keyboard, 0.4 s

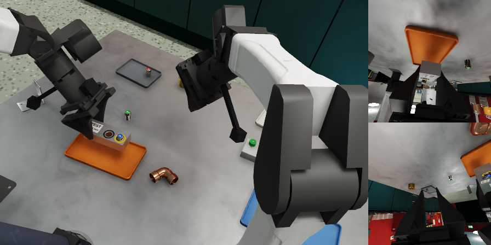R 85 495 511, -34 81 47, -78 4 -63, 30. L -148 562 476, 57 79 -22, 36 1 93, 40. Camera 624, 8 73 68, 99 -11 0

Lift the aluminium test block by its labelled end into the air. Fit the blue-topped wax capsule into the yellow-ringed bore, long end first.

R> x1 L> a7 f10 s9 x10
